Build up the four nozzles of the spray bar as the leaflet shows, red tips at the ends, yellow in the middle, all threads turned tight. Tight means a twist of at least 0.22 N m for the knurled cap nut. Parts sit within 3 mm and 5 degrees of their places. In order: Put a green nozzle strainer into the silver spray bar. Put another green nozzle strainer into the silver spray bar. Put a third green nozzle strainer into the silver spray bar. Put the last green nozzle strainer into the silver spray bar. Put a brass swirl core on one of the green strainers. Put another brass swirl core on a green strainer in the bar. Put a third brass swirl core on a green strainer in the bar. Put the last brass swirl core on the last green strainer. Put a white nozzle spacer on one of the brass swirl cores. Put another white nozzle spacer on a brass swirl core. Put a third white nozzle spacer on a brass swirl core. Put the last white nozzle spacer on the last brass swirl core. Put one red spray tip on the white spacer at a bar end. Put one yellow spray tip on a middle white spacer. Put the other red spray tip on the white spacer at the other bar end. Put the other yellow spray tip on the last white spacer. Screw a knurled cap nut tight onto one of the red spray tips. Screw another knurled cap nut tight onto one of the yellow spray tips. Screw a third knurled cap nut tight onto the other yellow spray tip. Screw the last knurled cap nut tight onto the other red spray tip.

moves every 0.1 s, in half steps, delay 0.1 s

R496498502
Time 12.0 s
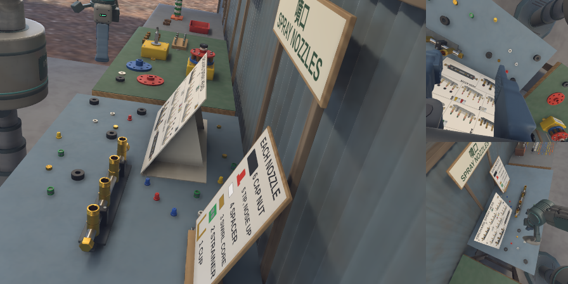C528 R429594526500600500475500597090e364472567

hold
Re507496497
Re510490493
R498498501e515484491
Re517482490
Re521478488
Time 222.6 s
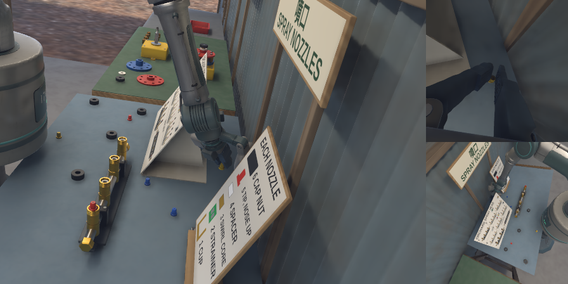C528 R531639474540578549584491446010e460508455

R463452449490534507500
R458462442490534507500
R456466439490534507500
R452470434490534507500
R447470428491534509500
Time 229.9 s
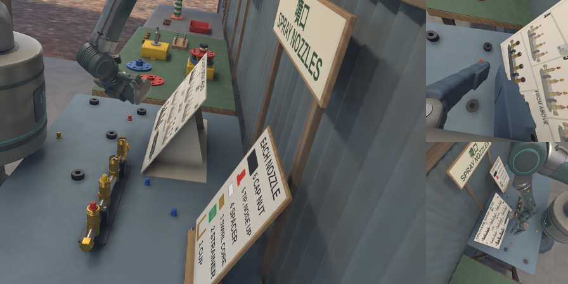C528 R452630540529568567594492467016e455494502

R491556586504494500500
R495560555
R497552526502498499500
R498530505
R499510498
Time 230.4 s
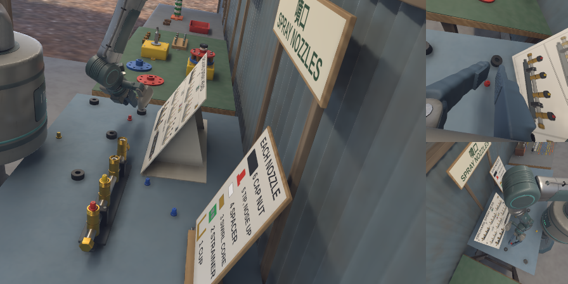C528 R451644559526566570595493471016e453509523

hold
hold
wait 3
R500498496
hold
hold
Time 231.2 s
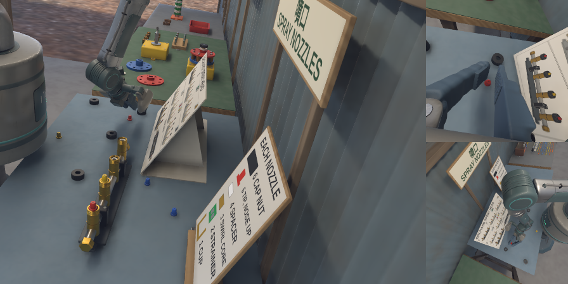C528 R451646558526566570595493471016e453511523

hold
R497510499
R497522499
R497530499
R499528498
R499522498
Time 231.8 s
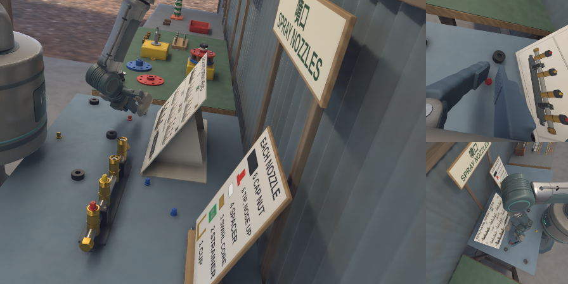C528 R451650558526566570595493471016e454515523

R499514498
R499510498
R497506499
hold
hold
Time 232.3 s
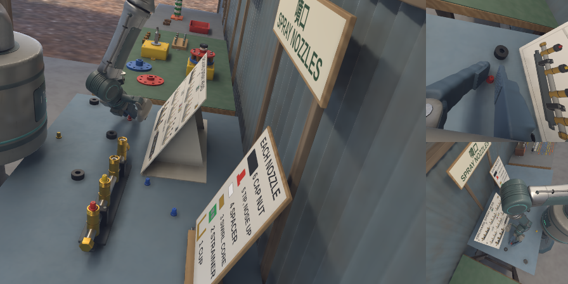C528 R451654558526566570595493471016e455520524

R499498498502500499492
hold
hold
hold
hold
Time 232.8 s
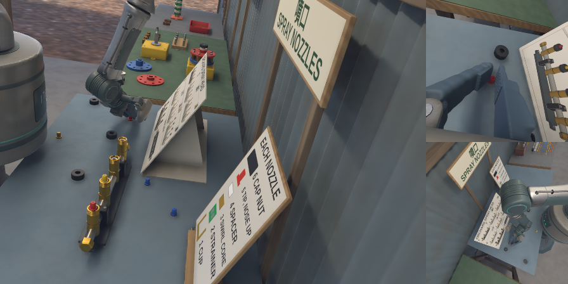C528 R451654558526565571595493471010e455520524

R499496498500500500497
hold
hold
R497498499
hold
hold
hold
R497498499
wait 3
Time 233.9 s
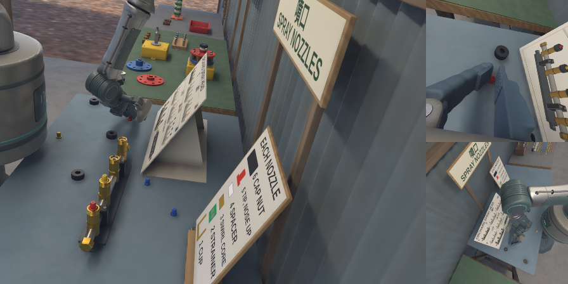C528 R451654558526566571595493471010e455520524

R498478496
R498458490500498500500
R500438467500496500500
R504432441499494498500
R507434420499492498500
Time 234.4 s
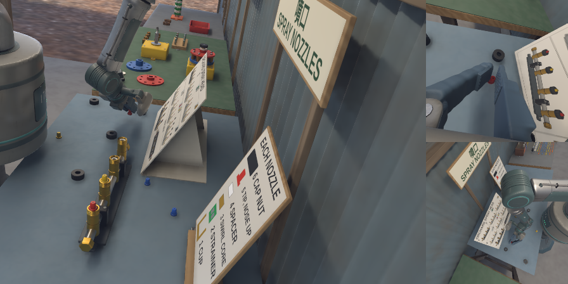C528 R451646554525566571596493473010e455513520

R507442411501490497500
R506448404501490497500
R506452403501490497500
R506456403499490498500
R506458403499490498500
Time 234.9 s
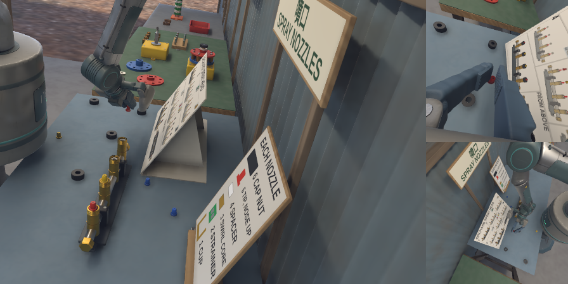C528 R453632531521565573598490481010e459498489

R505460401499488498500
R505460401499488498500
R507462400499490498500
R509464401501490497500
R507470402501490497500
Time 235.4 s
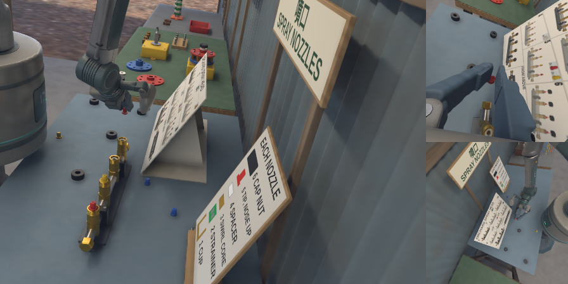C528 R455622505516565574599488490010e451486459

R507478406499492498500
R504494428499494498500
R503508454
R502510479
R500504496498498501500
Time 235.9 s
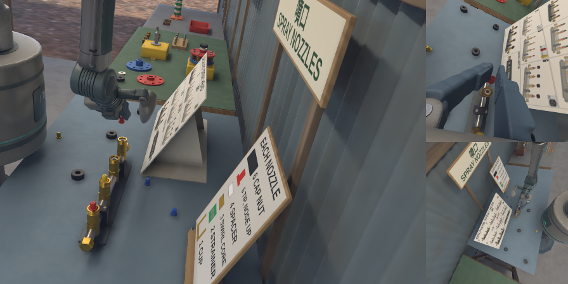C528 R456620486513565575599486495010e443483441

hold
hold
hold
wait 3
R497498503
hold
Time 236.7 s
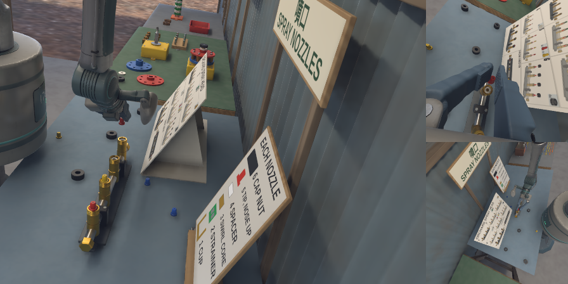C528 R456620486512565575599487496010e443483441

hold
hold
R502512490
R507526481
R509534481
R505534487
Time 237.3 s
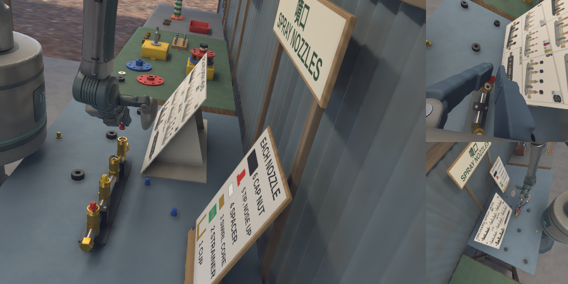C528 R457624484512565575599487496010e444486439

R500528496
R499520498
R498514501
R498510501
R496506502
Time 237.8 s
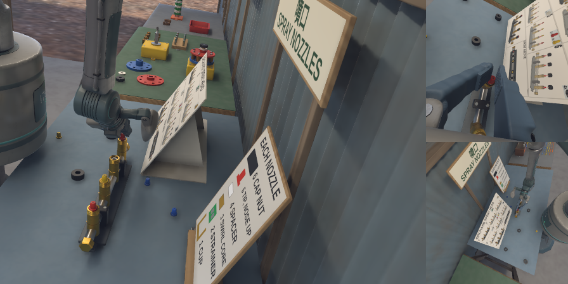C528 R458630482512565575599487496010e447493436

R496504502
hold
hold
R498500501500500500506
hold
hold
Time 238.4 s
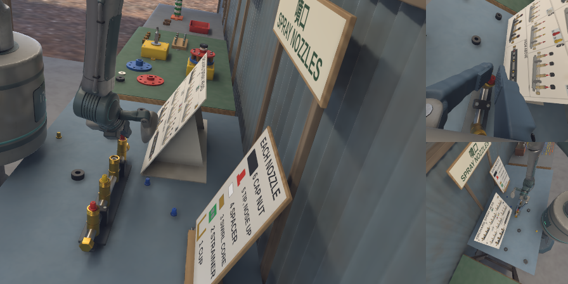C528 R458631482512565575599487496011e447494436

hold
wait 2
R499484503
R501470502
R498452501
R496442502
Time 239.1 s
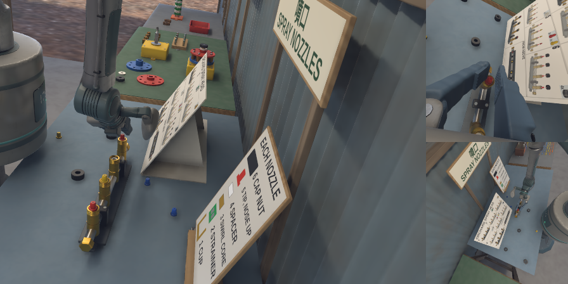C528 R459628482512565575599487496016e446492437

R496446502
R496460502
R496478502
hold
hold
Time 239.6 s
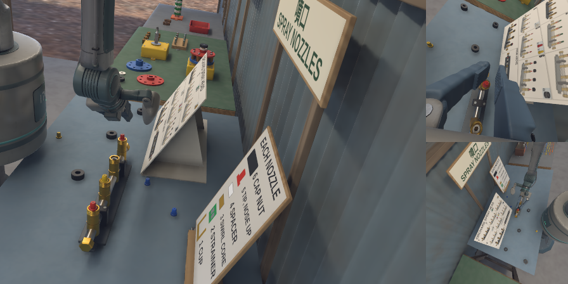C528 R458618482512565575599487496016e441482439

hold
B497501500
B489502500
B476505500
B463508500
B451510499
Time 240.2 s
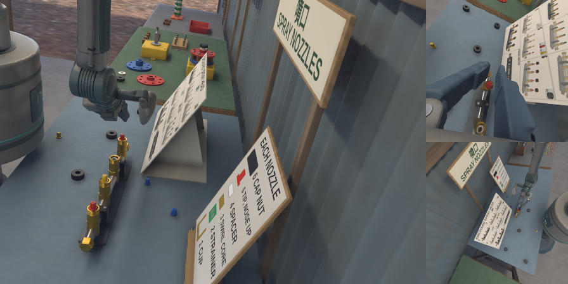C528 R454618482511565575599487496016e436481439

B443512499
B437513500
B434514500
B433514499
B436513499
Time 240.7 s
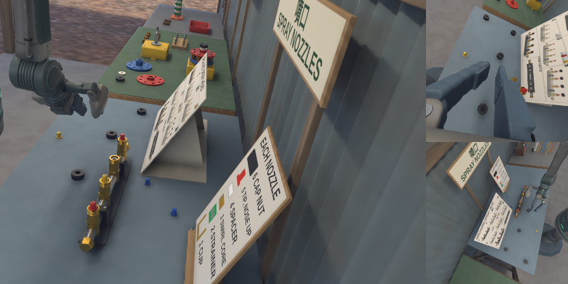C528 R424618480512565575599487496016e407482437

B442512500
B450510500
B459508500
B471506500
B485503500
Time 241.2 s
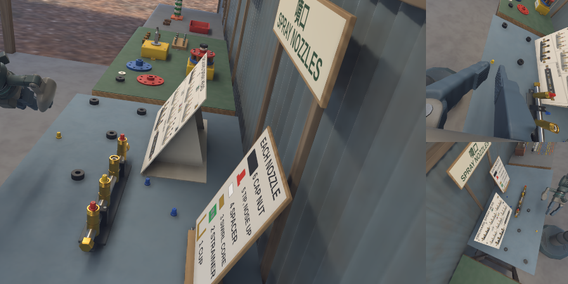C528 R396618479512565575599487495016e378482436

hold
hold
hold
hold
hold
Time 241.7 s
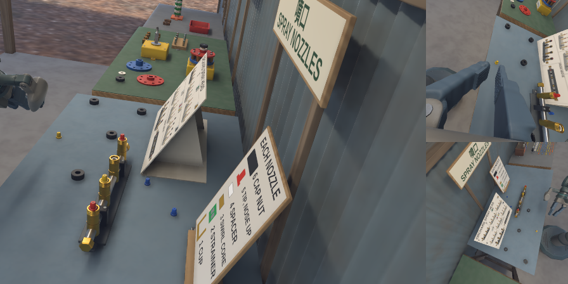C528 R392618478512565575599487496016e375482435

hold
hold
R501506522500486500500
R507514543500470500500
R513522567499452503500
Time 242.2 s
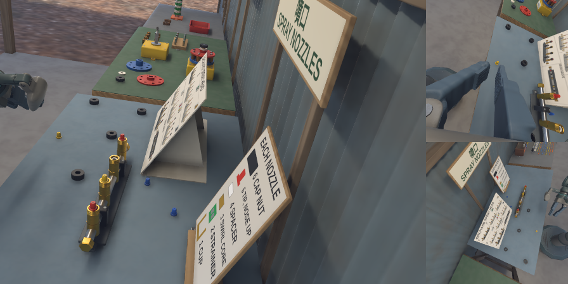C528 R392619479510565575599487498016e375482436

R513528576499440503500
R511532576497432503500
R509536571497428503500
R509540566497428503500
R509546562498428501500
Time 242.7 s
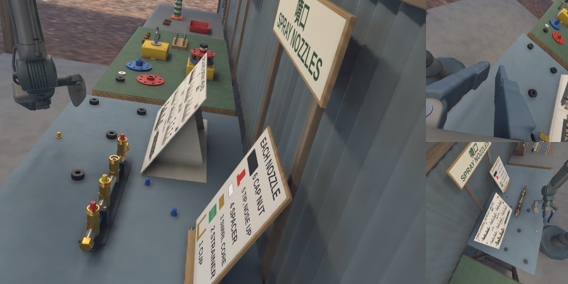C528 R396626497469566568587490549016e389493458

R509556553498430501500
R508564545498434501500
R503564530498446501500
R500552515497460499500
R497530503499480498500
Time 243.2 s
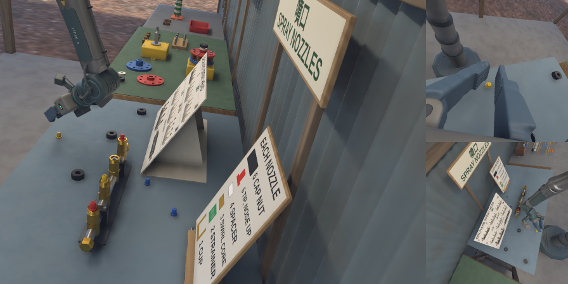C528 R398641510434566537544493589016e398513483

R498510501
hold
R499498498500500500500
hold
R498498501
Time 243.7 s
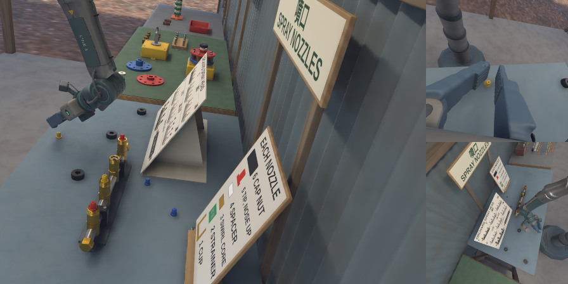C528 R398645510432566531536493593016e399518486

R498498501
R498510501
R498524501
R497530499
R497528499
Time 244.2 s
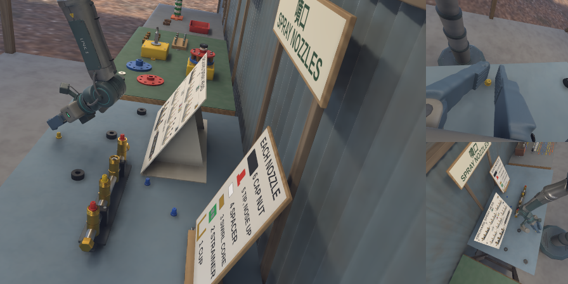C528 R399648510431566531535493593016e399521486

R498522501
R498516501
R498510501
R500506500
hold
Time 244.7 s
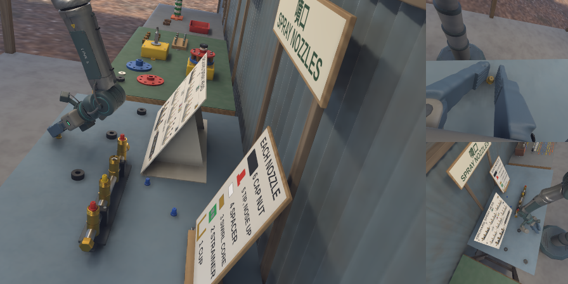C528 R398654510431566531535493593016e400526486

hold
hold
R496498500499500498492
hold
hold
hold
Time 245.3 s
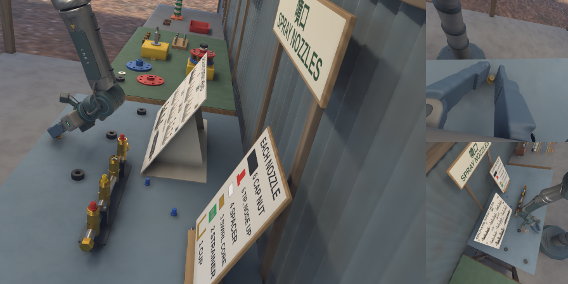C528 R398654510432566531535493593011e400526486

hold
R500496500500500500497
hold
hold
hold
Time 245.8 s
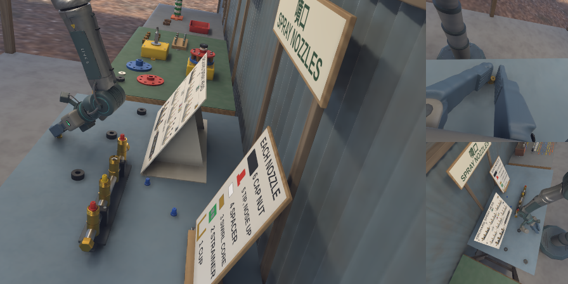C528 R399654510432566531535493593010e400526486

R499476498500496500500
R505454491502490499500
R522434468502472499500
R542430443503454501500
R561432423501442502500
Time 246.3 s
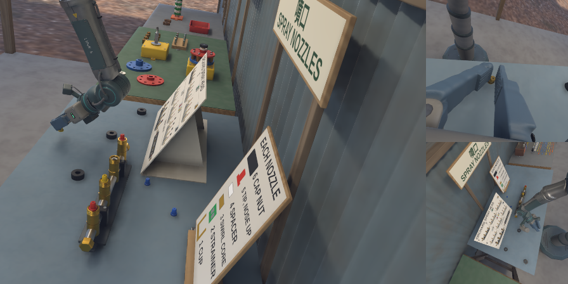C528 R402645506429566522523492597010e399521487

R568442413500434500500
R571450410500430500500
R572454412501428502500
R572458414501428502500
R572460414501428502500
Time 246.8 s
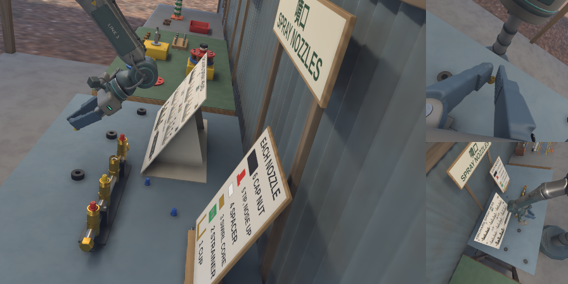C528 R420631484428566481466491594010e399521488

R572460414501428502500
R574458413501428502500
R578460411501428502500
R581462409498428501500
R584466410498432501500
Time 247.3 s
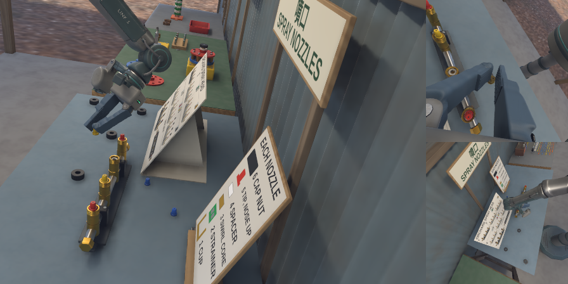C528 R439622462451566444419488557010e398518490

R581474414498438501500
R566492432498452501500
R543508454500468500500
R519512478500482500500
R506504493
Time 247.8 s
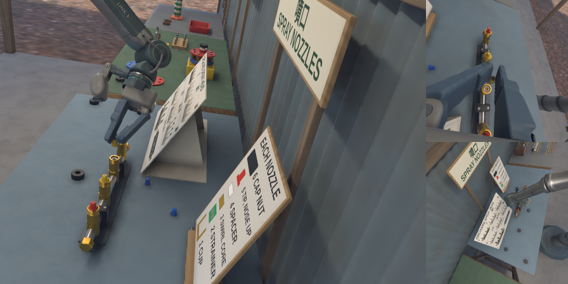C528 R456619445477566428403488520010e398515486

hold
hold
R492512512
R490528522
R489536523
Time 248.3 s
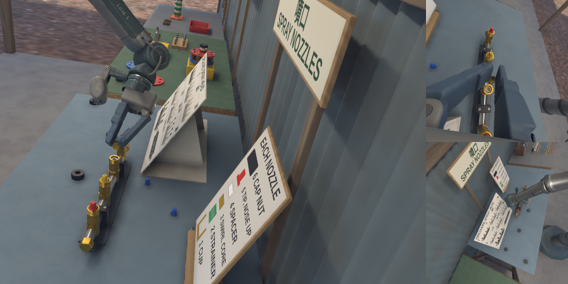C528 R456622446478566428402488518010e398515486

R492532517
R495526509
R497520503
R497514499
R496510500
